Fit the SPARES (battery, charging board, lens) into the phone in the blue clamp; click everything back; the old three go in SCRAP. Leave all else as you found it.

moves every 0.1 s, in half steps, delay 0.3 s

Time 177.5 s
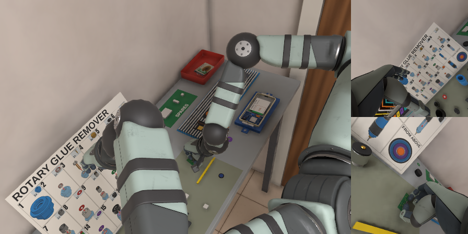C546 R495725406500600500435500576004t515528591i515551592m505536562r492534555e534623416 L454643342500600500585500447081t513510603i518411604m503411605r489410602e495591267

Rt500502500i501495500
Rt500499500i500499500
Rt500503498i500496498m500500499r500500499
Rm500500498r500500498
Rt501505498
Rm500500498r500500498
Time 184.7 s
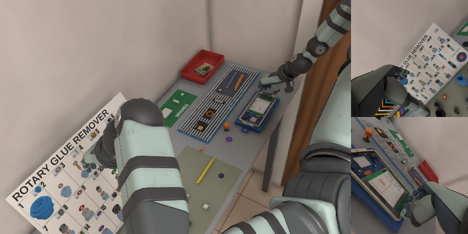C546 R567717473500600500416500554000t515530591i515547592m505538553r492536547e629611466 L454643342500600500585500447081t513510603i518411604m503411605r489410602e495591266

R500510502
R500506502500502500500
R502506500
R502504498
R503504496
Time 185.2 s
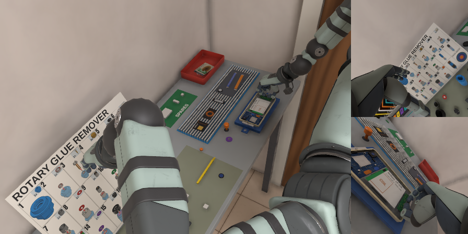C546 R566719473500600500416500555000t515530591i515547592m505538553r492536547e630614466 L454642342500600500585500447081t513510603i518411604m503411605r489410602e495591266

R503504496
R503504496
hold
hold
hold
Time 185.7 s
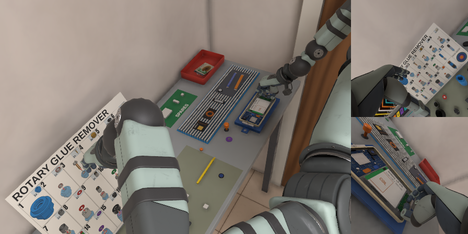C546 R566720473500600500417500556000t514530591i515547592m505538553r492536547e631616466 L454642342500600500585500447081t513510603i518411604m503411605r489410602e495591266

hold
R504506499
R504510499
R507512497
R508516497
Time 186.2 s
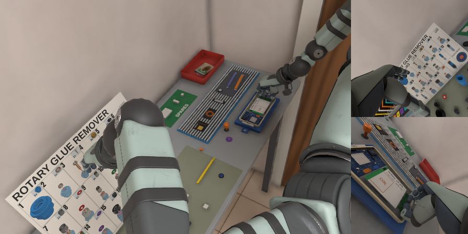C546 R566720473500600500417500556000t514530591i515547592m505538553r492536547e631616466 L454643342500600500585500447081t513510603i518411604m503411605r489410602e495591267

R508518497
R508518497
hold
hold
hold
